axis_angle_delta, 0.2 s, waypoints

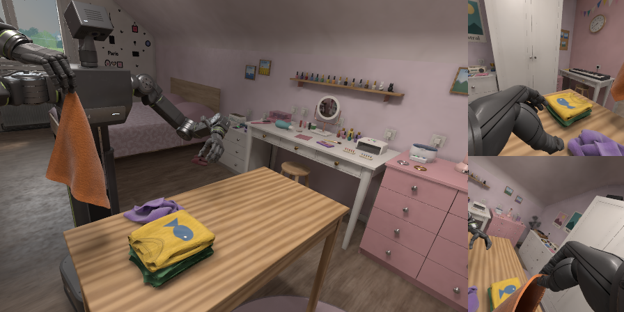R 482 -198 1283, 19 38 -91, 78 50 38, 0, tips 11 31 105, 14 42 105, 4 43 107, -10 38 102, -23 39 92. L 522 211 1011, -7 -72 -70, -95 26 -17, 60, tips 12 -3 105, 18 -75 106, 3 -75 105, -11 -76 102, -23 -75 92. Base. Camera 1188 -398 1387, -60 71 -37, 74 67 8

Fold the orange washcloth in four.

right position: 0.1 -1.4 0.0; rotation: 0.02 0.06 1.00 1.0; thumb: 0.4 1.9 -0.8; index: 0.2 -1.1 -0.4; middle: -0.1 -0.7 -0.3; ring: 0.0 0.0 0.0; little: 0.0 0.0 0.0
left position: 0.0 -0.1 0.0; gripper: 6.0; thumb: 0.0 0.1 0.0; index: 0.0 0.0 0.0; middle: 0.0 0.0 0.0; ring: 0.0 0.0 0.0; little: -0.1 -0.3 -0.1
base: 0.2 1.4 -0.6
